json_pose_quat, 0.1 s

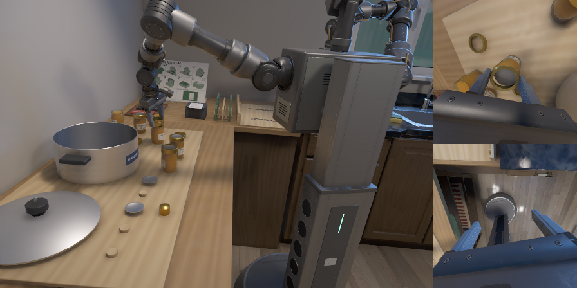R 352 -160 336, 0 0 -100, 0 -100 0, 110. L 323 623 120, 20 -17 -97, -74 62 -26, 58. Base. Camera -896 619 508, 91 -20 -37, -19 -98 7
{"right": {"position": [0.352, -0.160, 0.336], "rotation": [0.001, -1.000, 0.000, -0.001], "gripper": 0.110}, "left": {"position": [0.323, 0.623, 0.120], "rotation": [0.055, -0.421, 0.898, -0.119], "gripper": 0.058}, "base": [0.000, 0.000, 0.000]}

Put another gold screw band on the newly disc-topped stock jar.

{"right": {"position": [0.353, -0.160, 0.336]}, "left": {"position": [0.326, 0.621, 0.118], "rotation": [0.040, -0.422, 0.902, -0.085], "gripper": 0.046}}
